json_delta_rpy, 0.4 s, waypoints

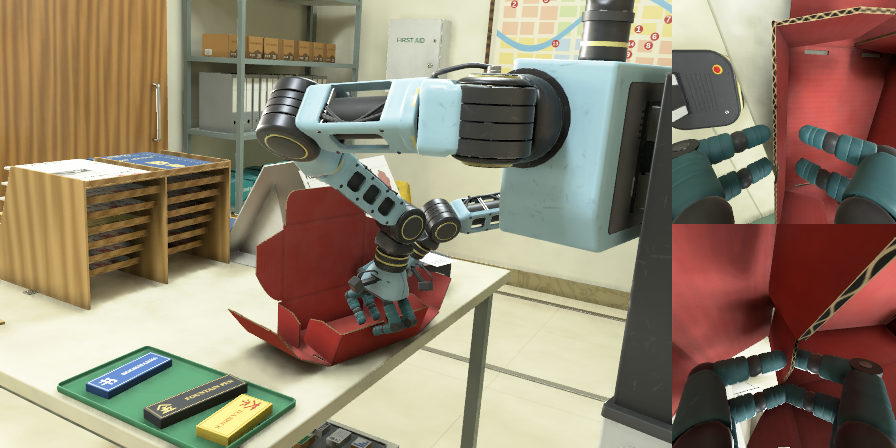R 522 -100 53, 57 27 -78, -14 96 24, 0, tips 19 -5 106, 19 8 110, -19 5 107, -19 -4 106. L 384 37 47, 19 -1 -98, 98 -4 19, 23, tips 19 20 109, 19 -19 109, -19 -19 109, -19 19 108. Base. Camera -336 911 516, 67 -70 -23, -72 -70 5

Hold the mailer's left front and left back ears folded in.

{"right": {"position": {"x": 0.1, "y": 2.4, "z": -6.3}, "rotation": {"roll": 0.2, "pitch": 0.2, "yaw": 0.3}, "thumb": {"thumb_x": 0.0, "thumb_y": 10.8, "thumb_z": -6.6}, "index": {"index_x": 0.0, "index_y": -18.2, "index_z": -19.1}, "middle": {"middle_x": 0.0, "middle_y": -14.9, "middle_z": -13.7}, "ring": {"ring_x": 0.0, "ring_y": 14.4, "ring_z": -12.6}}, "left": {"position": {"x": 16.1, "y": 25.5, "z": 42.8}, "rotation": {"roll": 0.4, "pitch": 2.4, "yaw": 24.0}, "grip": 0.31, "thumb": {"thumb_x": 0.0, "thumb_y": 4.9, "thumb_z": 1.0}, "index": {"index_x": 0.0, "index_y": -6.0, "index_z": 0.6}, "middle": {"middle_x": 0.0, "middle_y": -6.0, "middle_z": 0.9}, "ring": {"ring_x": 0.0, "ring_y": 6.2, "ring_z": 1.1}}, "base": {"forward": -0.1, "left": 0.2, "turn_left": 0.0}}
